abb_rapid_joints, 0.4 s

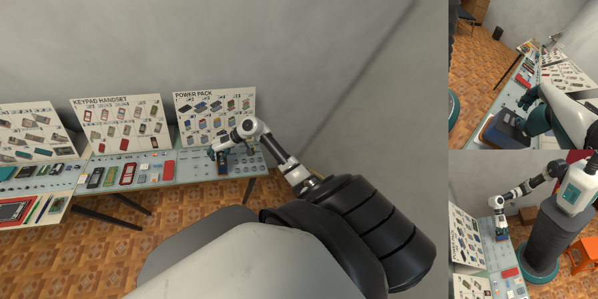R joints 4 33 95 -104 78 113, 394 -190 918, 7 16 -99, 37 91 17, 20, tips 15 30 124, 24 65 125, 6 65 126, -10 40 66, -21 39 60. Torso joints 414. Base. Head -29 54. Camera 57 -39 1507, 50 -28 -82, -48 -88 0
MoveAbsJ [4.5,33.3,95.2,-104.0,78.3,113.3], vmax, fine, tool0;
g_MoveTo 20.1;
Set_thumb [15.3,29.8,124.2];
Set_index [23.6,64.8,125.4];
Set_middle [6.4,65.1,125.6];
Set_ring [-9.8,40.2,65.7];
Set_little [-21.4,39.3,59.6];
Set_torso [414.4];
Set_base [0.0,0.0,0.0];
Set_head [-28.7,54.4];

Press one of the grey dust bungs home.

MoveAbsJ [4.1,32.4,93.8,-104.5,77.7,111.8], vmax, fine, tool0;
g_MoveTo 22.5;
Set_thumb [14.3,27.8,124.2];
Set_index [23.7,65.4,125.7];
Set_middle [6.5,65.0,125.2];
Set_little [-21.2,39.3,59.7];
Set_base [-0.1,-0.1,0.0];
Set_head [-28.5,54.5];
